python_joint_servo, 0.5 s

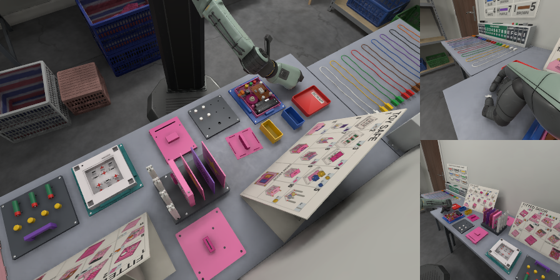R joints -39 11 57 55 -54 -39, 334 443 6, -52 28 -81, 48 88 0, 7, tips 22 37 129, 24 76 130, 8 52 90, -13 49 80. Torso joints 819. Base. Camera 988 53 770, -45 5 -89, 9 100 1
arm.servo_j([-0.679, 0.200, 0.988, 0.961, -0.941, -0.677])
arm.gripper.move(0.007)
arm.move_thumb(0.022, 0.037, 0.129)
arm.move_index(0.024, 0.076, 0.130)
arm.move_middle(0.008, 0.052, 0.090)
arm.move_ring(-0.013, 0.049, 0.080)
torso.move(0.819)
base.move(0.000, 0.000, 0.000)

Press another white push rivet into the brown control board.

arm.servo_j([-0.679, 0.219, 0.932, 0.983, -0.920, -0.714])
arm.gripper.move(0.008)
arm.move_thumb(0.022, 0.038, 0.129)
arm.move_index(0.024, 0.075, 0.131)
arm.move_ring(-0.014, 0.049, 0.080)
